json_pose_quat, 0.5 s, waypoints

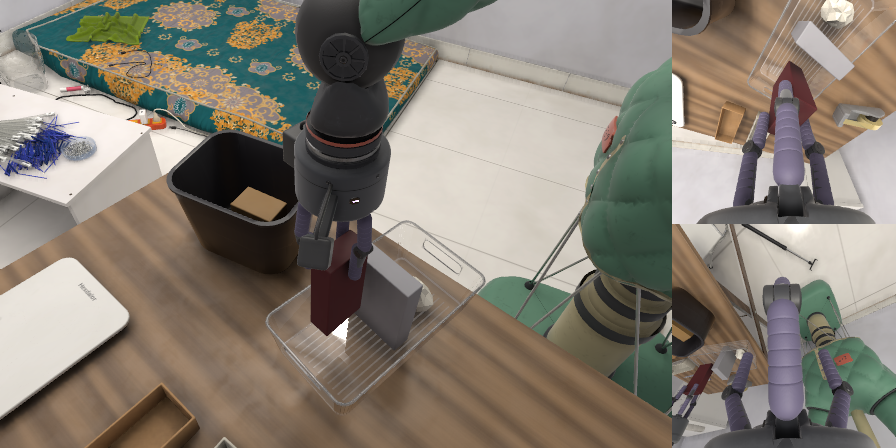R 563 11 300, 0 0 -100, 0 -100 0, 102. L 458 489 200, 0 0 -100, -76 -65 -1, 44. Camera 330 789 600, 27 -62 -74, -90 -43 4
{"right": {"position": [0.563, 0.011, 0.300], "rotation": [0.001, 1.000, 0.000, -0.001], "gripper": 0.102}, "left": {"position": [0.458, 0.489, 0.200], "rotation": [0.003, -0.910, 0.415, -0.001], "gripper": 0.044}}

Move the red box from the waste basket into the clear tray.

{"right": {"rotation": [0.000, 1.000, 0.000, -0.001]}, "left": {"position": [0.445, 0.494, 0.120], "rotation": [0.001, -0.898, 0.439, 0.004], "gripper": 0.064}}
